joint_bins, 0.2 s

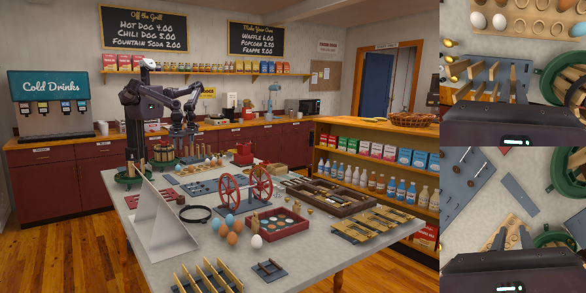R joints 110 31 -134 79 -60 23 -155, 574 -255 214, 0 0 -100, -92 -38 0, 29. L joints 106 20 -125 104 -58 7 -31, 441 80 173, 0 0 -100, -38 -92 0, 10. Torso joints 857. Base. Camera 1720 -1645 621, -49 84 -22, 86 51 -1

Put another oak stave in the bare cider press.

128 123 135 152 130 116 136 70 149 136 136 131 115 149 123 0 128 128 128 128
